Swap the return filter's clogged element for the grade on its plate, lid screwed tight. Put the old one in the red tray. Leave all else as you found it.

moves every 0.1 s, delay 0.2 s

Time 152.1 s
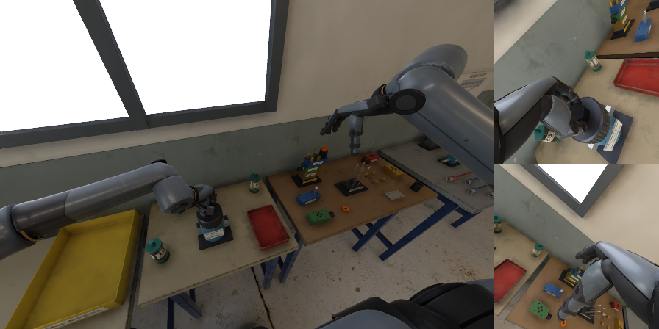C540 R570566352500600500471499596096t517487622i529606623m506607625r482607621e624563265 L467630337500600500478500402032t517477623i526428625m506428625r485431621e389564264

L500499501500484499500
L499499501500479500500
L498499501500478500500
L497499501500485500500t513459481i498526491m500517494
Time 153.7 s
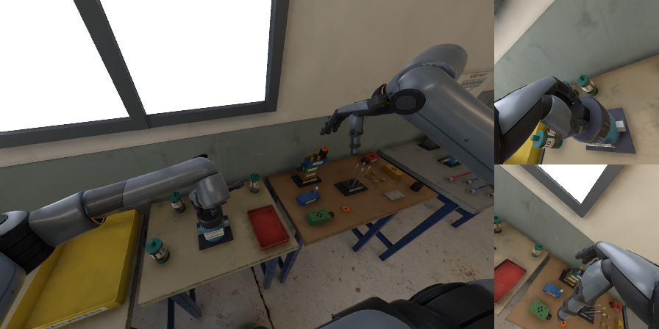C540 R570566352500600501471499596096t517487622i529606623m506607625r482607621e624563265 L467630337501600500575499433030t519476624i526429625m506430624r486435621e407569279

L497499499500445500500e537481517
L497500499499444500500e534484513
L497500498499444500500e529485509
L497499497500445500500e520489505
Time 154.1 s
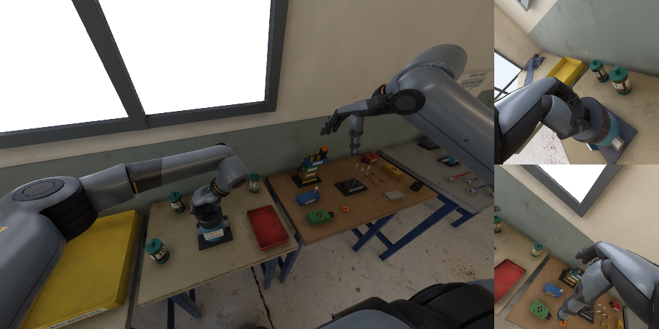C540 R570566352499600500471499596096t517487622i529606623m506607625r482607621e624563265 L467631337500600501600500509030t519476624i526429625m506430624r486435621e423560289

L496499497501445499500e510496503
R497499498 L496499497500445499500e499509499
L496499496500444499500t504457481m500512496
L497499496500444499500
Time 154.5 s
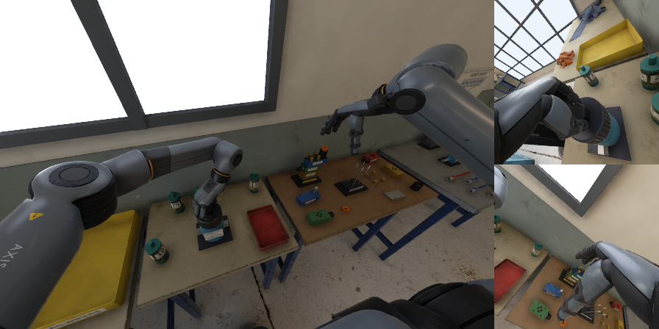C540 R570566352499600500471500596096t517487622i529606623m506607625r482607621e623563264 L467630336499600501561500579030t520477624i526429625m506430624r486435621e433556291

L497500496500444499500
L498500495500444499500
L499500495500444499500
R500498497 L500500496500445499500
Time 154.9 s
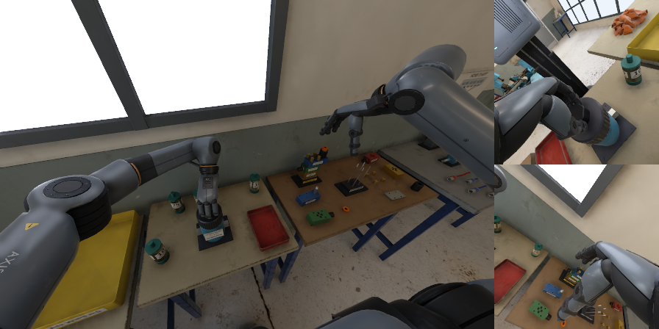C540 R570566352499600500471500596096t517487622i529606623m506607625r482607621e624563264 L467630337499600500483499599031t516477624i526430625m506430624r486435621e426562289

L500500496500445499500
L500500496501444499500
L500500497501444499500t510456480m500514495
L500500497501445499500e462489467
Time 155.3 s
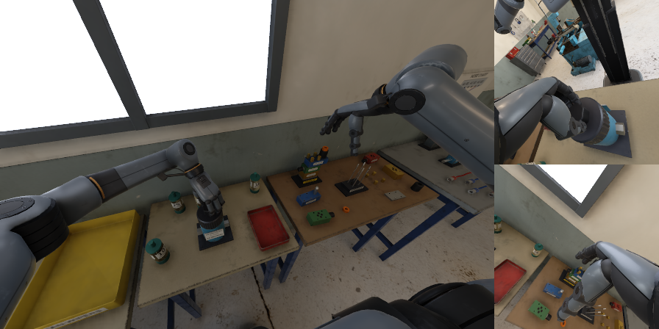C540 R570566352499600500471500596096t517487622i529606623m506607625r482607621e624563264 L467630337499600500417499555031t515477623i526430625m506430624r486435621e408566280

L500500497501446499500
L501500498501447499500e479467480
L501499498501456499500e491459491
L501499498501467499500
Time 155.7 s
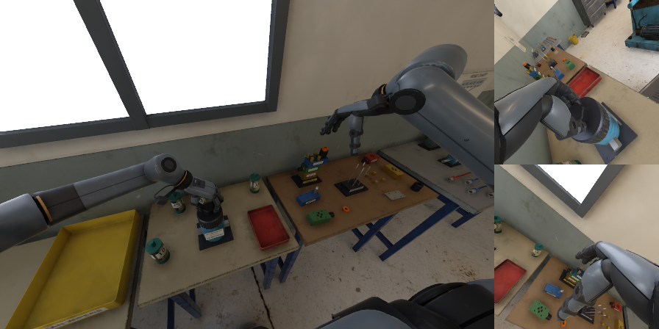C540 R570566352499600500471500596096t517487622i529606623m506607625r482607621e624563265 L467630337499600499403498477031t516477623i526430625m506429624r486435621e392562268

L501499498500481499500e502475501
hold
R500500499
hold
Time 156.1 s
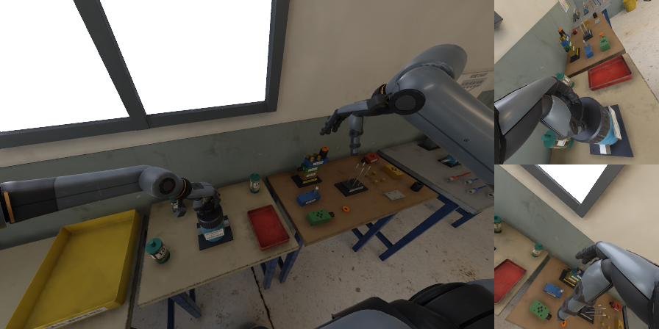C540 R570566352500600500471500596096t517487622i529606623m506607625r482607621e624563265 L467630337500600499426499433031t516476623i526429625m506429624r486435621e390548266

hold
Le505487503
L502499498e508478505
Le510476506
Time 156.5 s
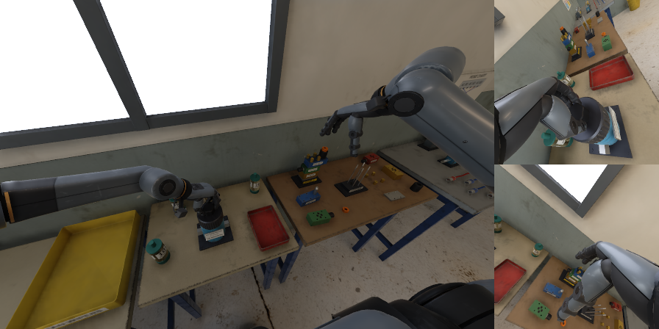C540 R570567352500600500471500596096t517487622i529606623m506607625r482607621e624564264 L467631337500600499426499432031t516476623i526429625m506429624r486435621e391548266

Le511476506
Le510480505
Le509483504
Le510483504
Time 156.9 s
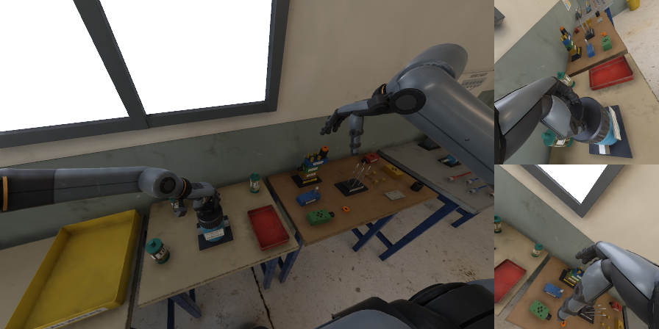C540 R570566352500600500471499596096t517487622i529606623m506607625r482607621e624563265 L467630337500600499426499432031t516476623i526429625m506429624r486435621e395538269

Le510484504
Lt507468489i498519494m500510496e508487503
L502498498t502490498i499506499m500503499
L502498498501501500500t500501500i500499500m500499500r500499500
